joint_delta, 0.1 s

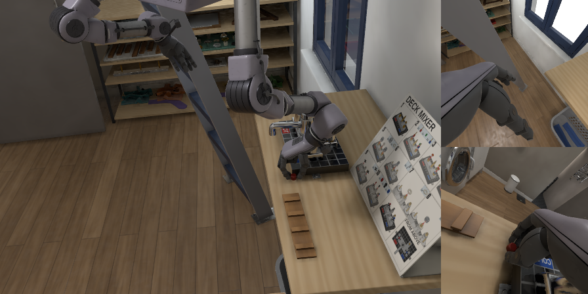R joints -26 16 94 46 -90 -130, 108 -296 16, -1 1 -100, -58 82 1, 19, tips 15 28 125, 22 62 126, 5 62 126, -11 40 66, -27 38 59. L joints -61 5 139 3 -49 58, 158 250 218, 9 -53 -84, -70 -63 33, 96, tips 15 12 123, 26 -105 124, 5 -106 125, -16 -106 122, -40 -102 103. Torso joints 734. Base. Camera -726 -999 867, 52 65 -56, 74 -67 -10

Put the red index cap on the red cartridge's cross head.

R499500501500500501481t500505500i499494500m500494500r500500500l500500500 B500500500
